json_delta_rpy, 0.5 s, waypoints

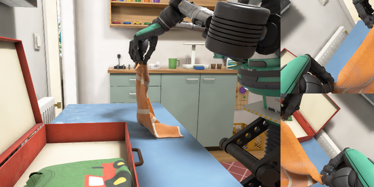R 483 -330 288, 13 6 -99, 90 41 14, 0, tips 15 45 123, 22 55 127, 5 40 122, -13 47 121, -28 49 109. L 490 -117 291, 13 -7 -99, -88 45 -15, 0, tips 15 -39 125, 22 -53 127, 5 -51 127, -13 -47 122, -28 -49 109. Base. Camera 601 670 304, -13 -98 -17, -99 13 1

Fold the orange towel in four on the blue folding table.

{"right": {"position": {"x": -0.8, "y": 6.1, "z": 68.0}, "rotation": {"roll": 2.2, "pitch": -4.2, "yaw": 0.4}, "thumb": {"thumb_x": 5.5, "thumb_y": 35.6, "thumb_z": -22.0}, "index": {"index_x": -3.7, "index_y": -26.1, "index_z": -12.4}, "middle": {"middle_x": 0.4, "middle_y": -4.4, "middle_z": -2.7}, "ring": {"ring_x": 0.0, "ring_y": -0.1, "ring_z": 0.0}, "little": {"little_x": 0.1, "little_y": 0.0, "little_z": 0.0}}, "left": {"position": {"x": -6.4, "y": 7.9, "z": 68.3}, "rotation": {"roll": -2.0, "pitch": -4.2, "yaw": 1.6}, "thumb": {"thumb_x": 6.2, "thumb_y": -40.7, "thumb_z": -23.4}, "index": {"index_x": -3.9, "index_y": 28.2, "index_z": -14.1}, "middle": {"middle_x": 0.1, "middle_y": 13.2, "middle_z": -7.5}, "ring": {"ring_x": 0.0, "ring_y": -0.7, "ring_z": -0.8}}, "base": {"forward": 0.0, "left": -0.2, "turn_left": 0.0}}
